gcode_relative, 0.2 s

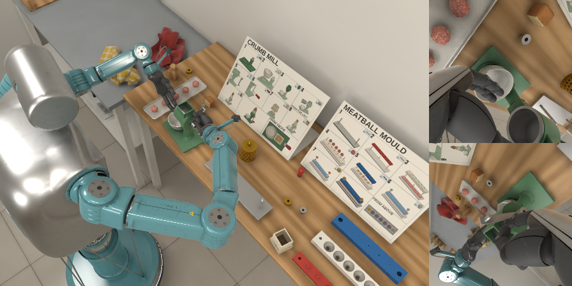R 484 -61 1112, 7 97 23, 11 22 -97, 0, tips 32 78 94, 29 109 122, 5 40 64. L 509 88 1002, -12 -99 -1, -3 0 100, 84, tips 15 3 124, 24 -96 126, 6 -96 125. Base. Camera -13 -752 2150, 37 42 -83, 76 -65 1

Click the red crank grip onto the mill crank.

T1 G91 G1 X26.7 Y-2.9 Z-21.3
